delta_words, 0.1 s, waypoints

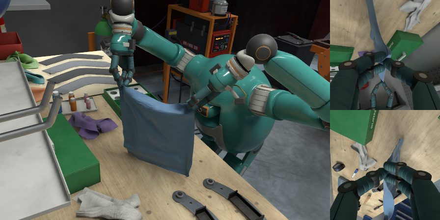R -110 377 793, 3 93 -36, 48 30 82, 0, tips 0 -5 143, 12 6 145, -12 6 145. L 101 375 670, -63 77 10, -48 -29 -83, 0, tips 0 6 143, 12 -6 145, -12 -7 145. Base. Camera 654, 4 51 86, 100 -7 0

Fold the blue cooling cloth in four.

R right 10 down 40 away 20 tipaway 3 tipright 2t500505498i500495498m500496498 L right 10 down 40 away 20 tipaway 4 ccw 1 tipright 5t500495498i500505498m500505498 B500500500
